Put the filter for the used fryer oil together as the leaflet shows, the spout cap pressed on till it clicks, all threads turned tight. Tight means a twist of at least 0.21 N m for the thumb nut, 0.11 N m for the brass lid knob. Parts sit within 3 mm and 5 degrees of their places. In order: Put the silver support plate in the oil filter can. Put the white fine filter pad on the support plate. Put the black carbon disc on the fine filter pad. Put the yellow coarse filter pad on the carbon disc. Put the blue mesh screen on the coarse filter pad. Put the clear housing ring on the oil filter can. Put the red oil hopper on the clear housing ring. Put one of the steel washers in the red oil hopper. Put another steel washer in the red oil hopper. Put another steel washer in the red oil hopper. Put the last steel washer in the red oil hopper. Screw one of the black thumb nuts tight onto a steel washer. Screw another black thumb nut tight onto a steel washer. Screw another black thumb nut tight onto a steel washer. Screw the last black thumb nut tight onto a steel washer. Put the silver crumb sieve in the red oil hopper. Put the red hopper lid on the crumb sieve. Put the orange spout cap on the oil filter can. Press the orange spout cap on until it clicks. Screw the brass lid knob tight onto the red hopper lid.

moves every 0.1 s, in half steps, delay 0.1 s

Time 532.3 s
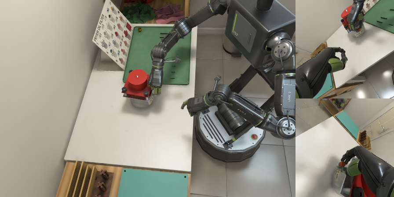C555 R484802474487599499488498401013t515533624i524562625m506560625r490543556l478542551e524771565 L531783427500600500598500481000t533422595i529391622m505460564r490462558l478463555e619759389

hold
Rt501508498i499495499m500497499
Rt500503500i500498500m500499500
Rt500499500i500501500m500501500
Rt500497500i500503500m500503500
Rt500495500i500505500m500505500
Rt500493500i500506500m500507500r500500503l500499504
Rt500495500i500502500m500505500r500499504l500499503
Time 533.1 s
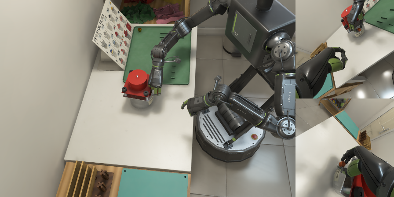C555 R484802474487599499488498401019t515530625i524566625m506563625r490543556l478542551e524771565 L531783427500600500598500481000t533422595i529391622m505460564r490462558l478463555e619759389

Rt500498500m500502500r500498507l501498506
R502494500r500499504l500499503
R500484500r500501504l500500503
R501474502r500500502l500500502
R507476512r500500502
